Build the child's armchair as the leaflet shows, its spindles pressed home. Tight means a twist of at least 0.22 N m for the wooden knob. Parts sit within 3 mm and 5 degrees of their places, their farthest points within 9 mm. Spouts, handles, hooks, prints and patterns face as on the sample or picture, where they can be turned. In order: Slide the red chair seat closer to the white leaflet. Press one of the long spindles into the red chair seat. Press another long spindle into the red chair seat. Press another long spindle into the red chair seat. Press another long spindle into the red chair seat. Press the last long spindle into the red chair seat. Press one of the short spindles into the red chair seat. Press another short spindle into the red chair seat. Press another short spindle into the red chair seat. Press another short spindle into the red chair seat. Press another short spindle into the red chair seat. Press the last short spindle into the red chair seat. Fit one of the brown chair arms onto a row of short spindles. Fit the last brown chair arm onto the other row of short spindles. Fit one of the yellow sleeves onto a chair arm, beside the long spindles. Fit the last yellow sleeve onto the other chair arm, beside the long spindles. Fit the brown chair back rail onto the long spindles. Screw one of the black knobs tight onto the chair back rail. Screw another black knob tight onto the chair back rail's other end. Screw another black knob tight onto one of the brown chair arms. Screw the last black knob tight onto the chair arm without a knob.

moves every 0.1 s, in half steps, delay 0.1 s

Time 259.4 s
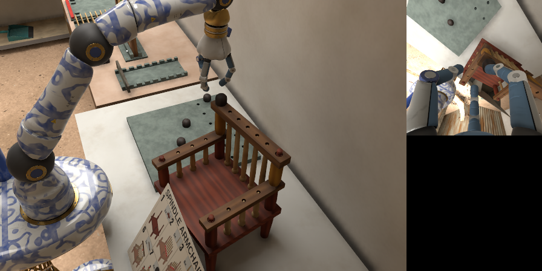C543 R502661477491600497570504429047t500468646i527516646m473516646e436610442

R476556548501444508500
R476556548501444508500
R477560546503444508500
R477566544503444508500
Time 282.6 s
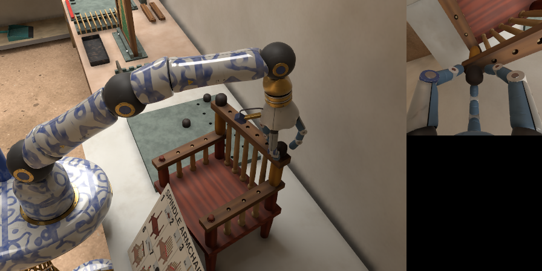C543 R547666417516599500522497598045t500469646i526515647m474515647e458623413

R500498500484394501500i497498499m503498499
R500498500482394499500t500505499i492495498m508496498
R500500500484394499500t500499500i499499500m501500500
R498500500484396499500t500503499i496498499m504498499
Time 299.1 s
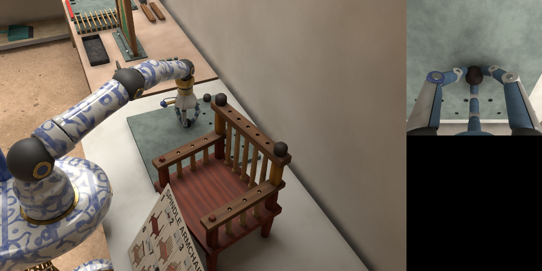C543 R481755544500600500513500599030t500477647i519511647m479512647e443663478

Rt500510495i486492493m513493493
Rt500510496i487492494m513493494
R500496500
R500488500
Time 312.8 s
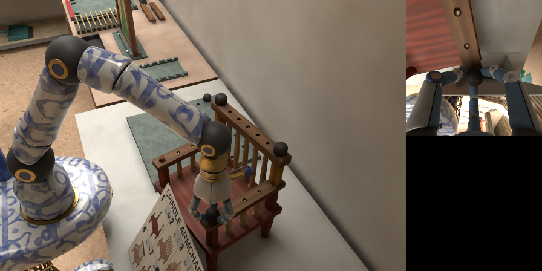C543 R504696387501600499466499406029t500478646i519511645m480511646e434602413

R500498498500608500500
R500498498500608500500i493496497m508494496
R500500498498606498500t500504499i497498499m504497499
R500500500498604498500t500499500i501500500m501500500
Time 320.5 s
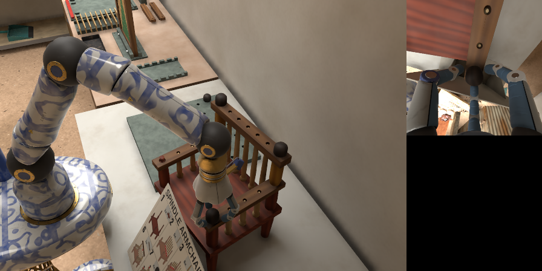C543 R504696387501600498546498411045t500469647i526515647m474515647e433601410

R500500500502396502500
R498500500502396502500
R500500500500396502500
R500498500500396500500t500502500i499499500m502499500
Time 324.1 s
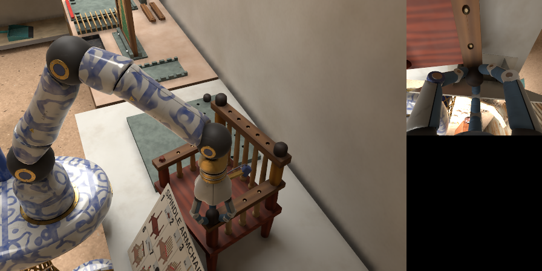C543 R504697387500600499495499400027t500479646i522506646m482514646e434602412

R498498498500512500500t501514494i476501490m513481490
R498498500500512500500
R500500500500496500500
Rt501515494m513481491
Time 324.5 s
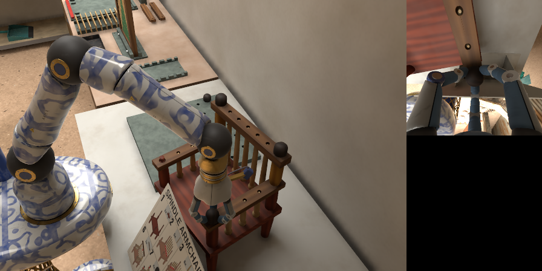C543 R504697387500600499489499401027t500479646i520508646m482513646e434602413

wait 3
R500498500t500508496i488497495m509491495
Rt500501500i499500500m501499500
R500496500t500499500i501500500m500501500
R500494500t500499500i501501500m499500500
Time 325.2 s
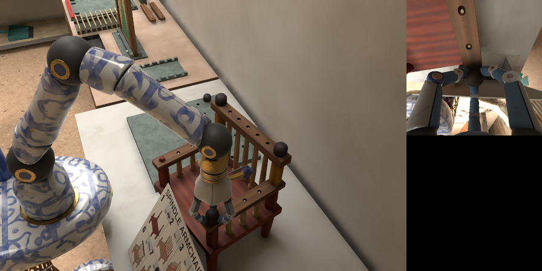C543 R504697387500600499492499400030t500478647i521510646m480512647e434602413

R500490500t500498499i501501499m498500499
R498480500t500498499i501501499m498501499
R498462500500498500500t500492500i506504500m493504500
R500450500500494500500t500496500i502503500m497501500
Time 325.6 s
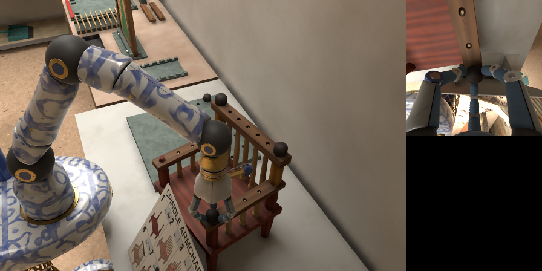C543 R504693387500600499492499400034t500475646i522511646m478513646e432601413

R500452500500490500500t500495500i504504500m496502500
R500460500500490500500i503502500m498501500
R500472500500492500500
R500484500500494500500
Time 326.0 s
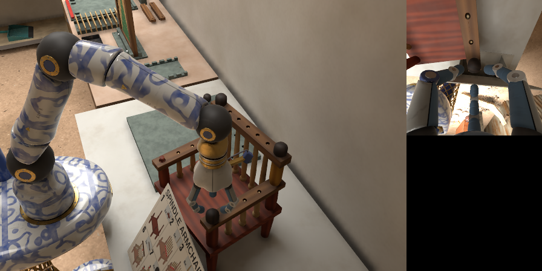C543 R504683387501600499498499400046t500469646i527515646m473516646e429599412

R500492500
hold
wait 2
B500501500
B500506500
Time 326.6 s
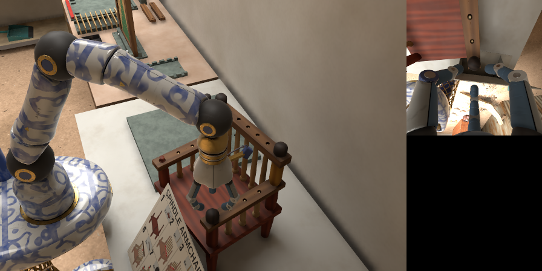C543 R504682387501600499500499400047t500468646i528515646m473516646e429599412

B500512500
B500519500
B500525500
B500531500
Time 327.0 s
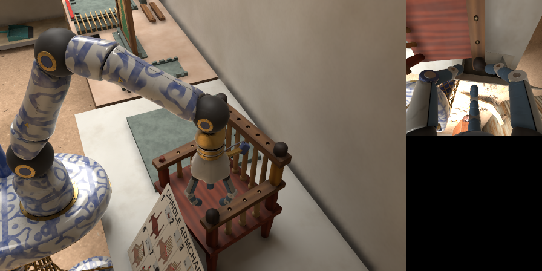C543 R502682393501600499500499400047t500468646i528515646m473516646e426599420

B500536500
B500540500
B500544500
B500548500
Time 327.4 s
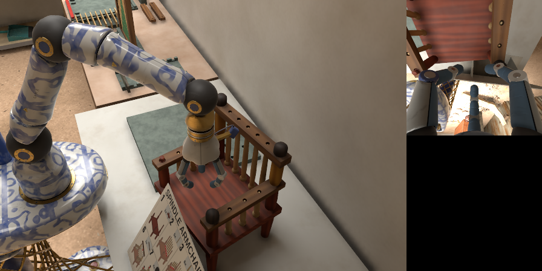C543 R496682409501600499500499400047t500468646i528515646m473516646e419599436

B500551500
B500553500
B500554499
B500555499
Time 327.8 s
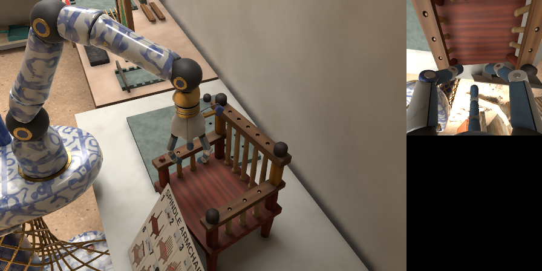C543 R487682430501600499500499400047t500468646i528515646m473516646e411599458

B500555500
B500555500
B500553500
B500550500
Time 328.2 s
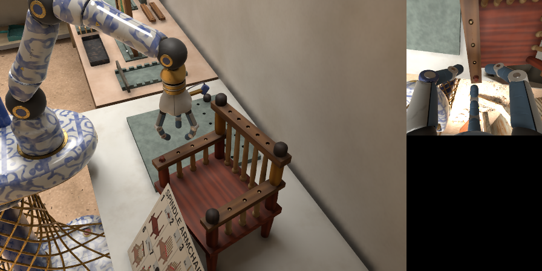C543 R478682453501600499500499400047t500468646i528515646m473516646e401599480

B500547500
B501544500
B501540500
B500535500
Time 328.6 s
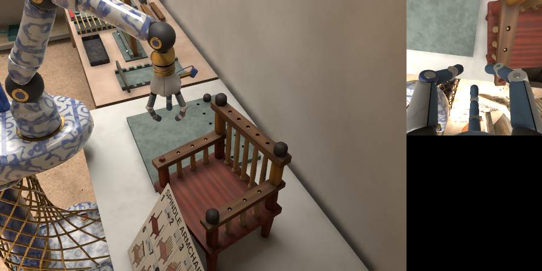C543 R470682472501600499500499400047t500468646i528515646m473516646e394599499

B499529500
B500523500
R502500498 B500518500
B500512500
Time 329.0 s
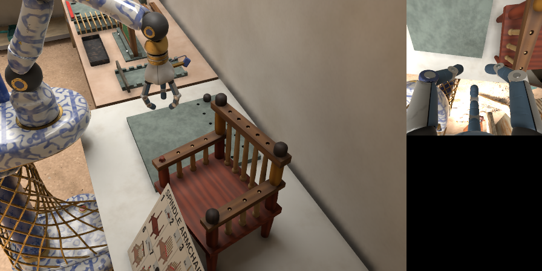C543 R466682483501600499500499400047t500468646i528515646m473516646e390599509

hold
hold
hold
hold
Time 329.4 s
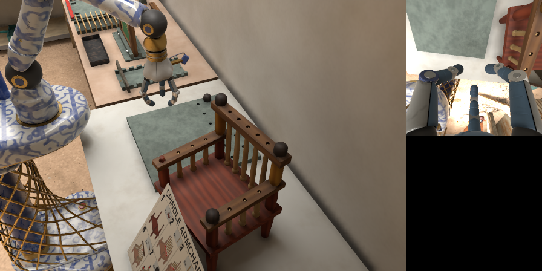C543 R465682485501600499500499400047t500468646i528515646m473516646e390599510

hold
hold
R503506510500492500500
R508514525500484498500
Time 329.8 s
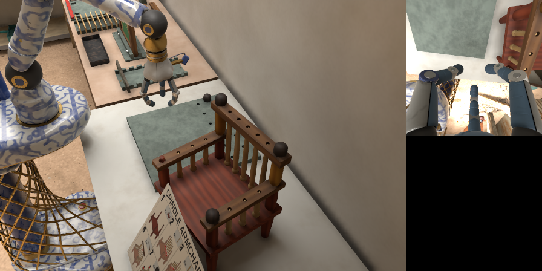C543 R465682486501600499503499400047t500468646i528515646m473516646e390599510

R515526545498470498500
R522536564498458498500
R526544580498448496500
R530548586498444496500
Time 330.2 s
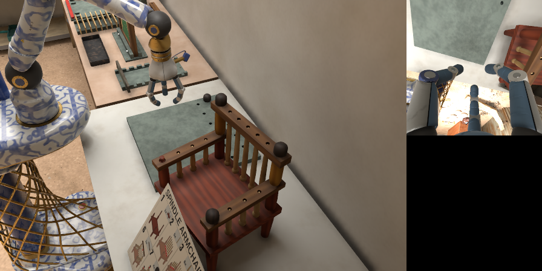C543 R469689497503600498527497404047t500468646i528515646m473516646e393601513

R530548588498442496500
R532550590500442496500
R532550592500442494500
R533552595498442494500
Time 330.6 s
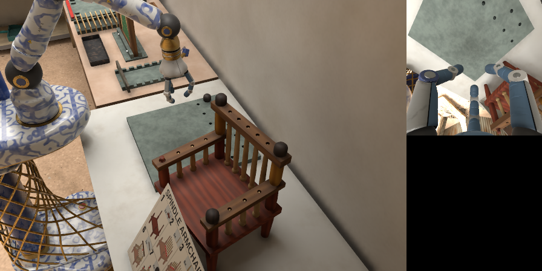C543 R477700517506600499566495425047t500468646i528515646m473516646e399606518

R537552601498442494500
R539554603500442496500
R537554601500442496500
R537554599498442494500
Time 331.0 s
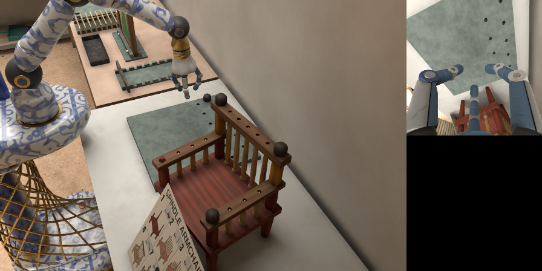C543 R485712539509600501592492462047t500468646i528515646m473516646e409615525

R535552597498442494500
R533550595500442494500
R532550590500442494500
R530548584498442494500
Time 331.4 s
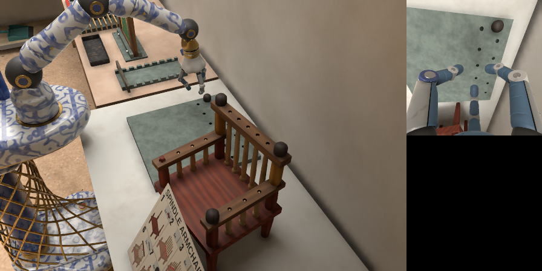C543 R493723561512599504599488506047t500468646i528515646m473516646e418629533

R530548584498444494500
R528548582500444496500
R525550570500452496500
R522550554500462496500
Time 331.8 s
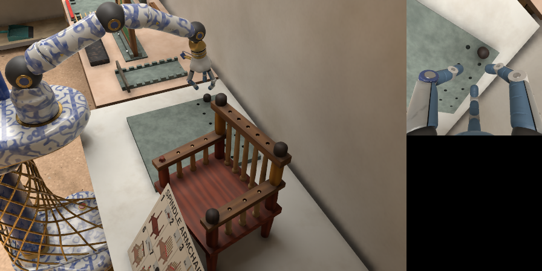C543 R499734580512599508587486547047t500468646i528515646m473516646e425647540

R514542533500476496500
R507532517500488496500
R502520506
R500510500
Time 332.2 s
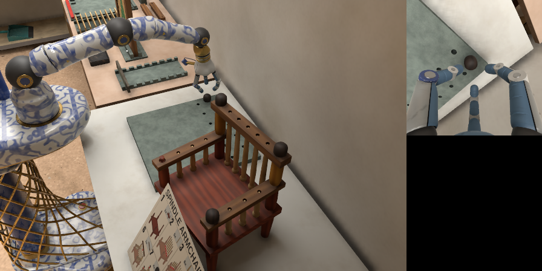C543 R502743586512599509578485561047t500468646i528515646m473516646e427656543

hold
R502500500
hold
R500500500
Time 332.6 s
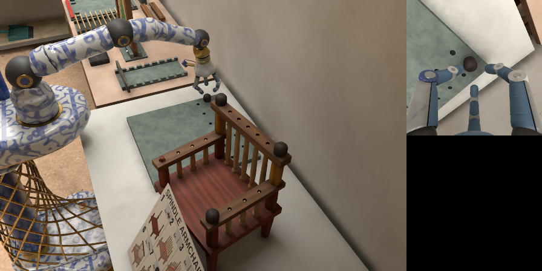C543 R502744586512599509578484561047t500468646i528515646m473516646e427657543

hold
hold
R498508496
R496520494500498500500
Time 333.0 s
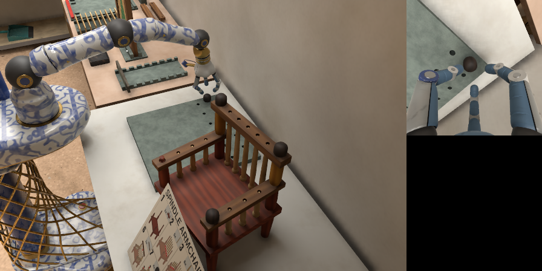C543 R502744586513599510578484561047t500468646i528515646m473516646e427656543

R496530494
R498536498t500502500i498500500m502499500
R500536500t500504500i496499500m504498500
R500532500
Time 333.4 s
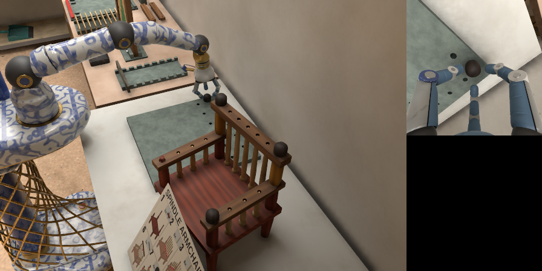C543 R502751585512599510577484561045t500470646i527515646m473516646e428660543

R500518500t500504500i497498500m504498500
R500506500t500504500i497498500m504497500
Rt500504500m504497500
R500500500t500504500i497498500m504497500
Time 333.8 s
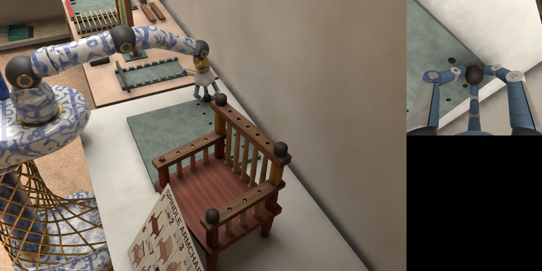C543 R502755585512599510577484561035t500475646i523513646m478513646e428662543

Rt500504500i497498500m504498500
Rt500501500i500499500m501499499
Rt500503498i495497498m506496497
Rt500507497i490494496m511494495
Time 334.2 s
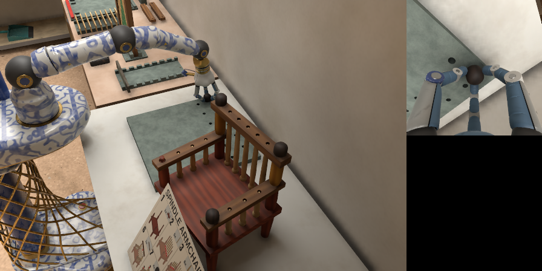C543 R502755585512599510577484561032t500477646i522513646m480512646e428662543

Rt500509496i488493494m512493494
R500492500i489494495
R498484498m511494495
R497470490500496500500
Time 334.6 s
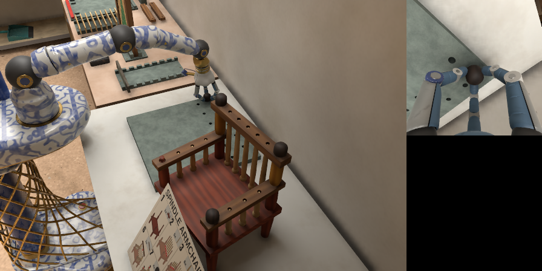C543 R501753585513599510577484561029t500477646i521512646m481511646e428661543

R496458476500492502500
R491450451500486502500
R485448425500478500500
R481448404500470500500
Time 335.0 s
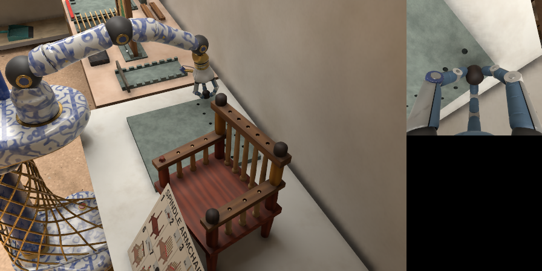C543 R499743575512599511570484570029t500477646i521512646m481511646e427647535

R477450394500466502500
R478450390500466502500
R478450390500466502500
R478450390498464502500
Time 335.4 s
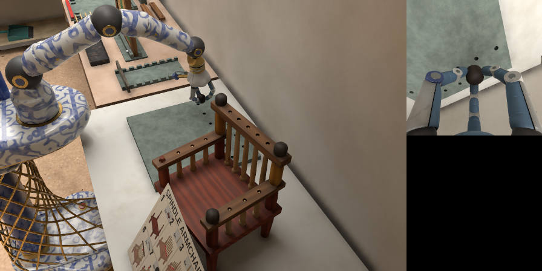C543 R494732551508599513550484585029t500477646i521512646m481511646e423631516

R480452390498464502500
R480452390500466502500
R478452390500466502500
R478452390500464500500
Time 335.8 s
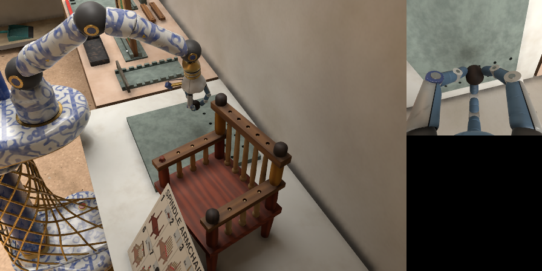C543 R489721527504599514525485596029t500477646i521512646m481511646e417622500

R480452390500462500500
R478452390500462502500e468486436
R478452392498462502500e468490440
R478454390498462500500e470492448
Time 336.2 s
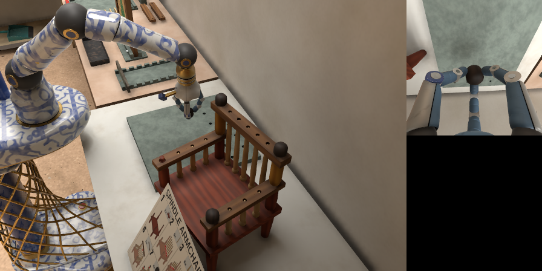C543 R483711503500599514497486599029t500477646i521512646m481511646e409618485

R478454390500462500500
R478456390500462502500
R478458392498464502500
R476460392498468500500
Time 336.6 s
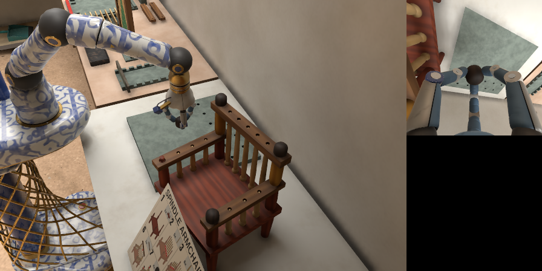C543 R478701478496599513469486594029t500477646i521512646m481511646e403617475

R474462390500472500500
R474464388500476500500
R474466390498478500500
R475472398498478500500
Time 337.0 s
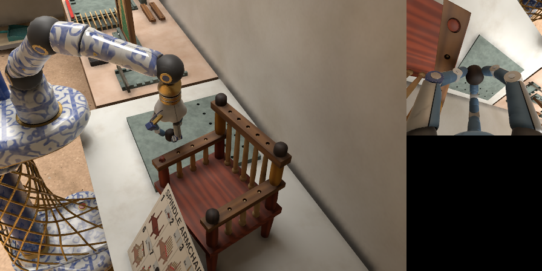C543 R472692453494599512451487586029t500477646i521512646m481511646e398619467

R478478410500482502500
R485488435498488502500
R491498461498492500500
R495502484
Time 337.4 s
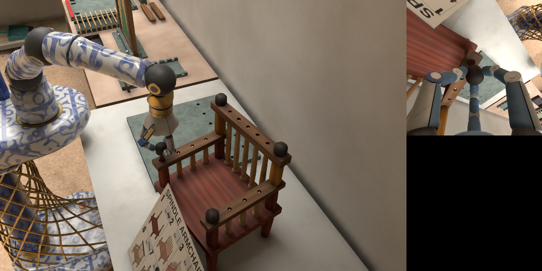C543 R468689438492599511442487580029t500477646i521512646m481511646e398623462

R498504494
hold
hold
R502500502
hold
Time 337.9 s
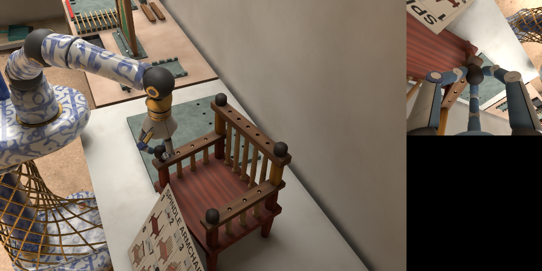C543 R468690437492599511442487580029t500477646i521512646m481511646e398624462

hold
hold
R500502502
R502506502
R504508502498500502500
